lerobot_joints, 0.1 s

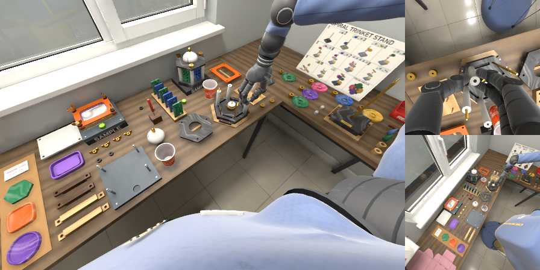R joints 118 57 -124 119 -71 13 52, 640 -351 121, -4 9 -99, -13 99 10, 11, tips 0 -17 176, 15 17 178, -15 17 178. Torso joints 605. Base. Camera 125 -21 649, 55 -10 -83, -19 -98 0
{"j1.pos": 118.2, "j2.pos": 57.2, "j3.pos": -124.0, "j4.pos": 119.0, "j5.pos": -70.8, "j6.pos": 12.6, "j7.pos": 51.8, "grip.pos": 7, "thumb_x.pos": 0.0, "thumb_y.pos": -17.1, "thumb_z.pos": 176.5, "index_x.pos": 15.2, "index_y.pos": 16.6, "index_z.pos": 178.3, "middle_x.pos": -15.2, "middle_y.pos": 16.6, "middle_z.pos": 177.6, "t1.pos": 605.4, "forward.pos": 0.0, "left.pos": 0.0, "turn_left.pos": 0.0}

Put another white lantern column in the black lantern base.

{"j1.pos": 119.8, "j2.pos": 57.4, "j3.pos": -122.9, "j4.pos": 119.1, "j5.pos": -72.7, "j6.pos": 14.4, "j7.pos": 51.6, "grip.pos": 15, "thumb_x.pos": 0.0, "thumb_y.pos": -25.1, "thumb_z.pos": 176.4, "index_x.pos": 15.2, "index_y.pos": 24.6, "index_z.pos": 178.3, "middle_x.pos": -15.2, "middle_y.pos": 24.6, "middle_z.pos": 177.6, "t1.pos": 605.4, "forward.pos": 0.0, "left.pos": 0.0, "turn_left.pos": 0.0}
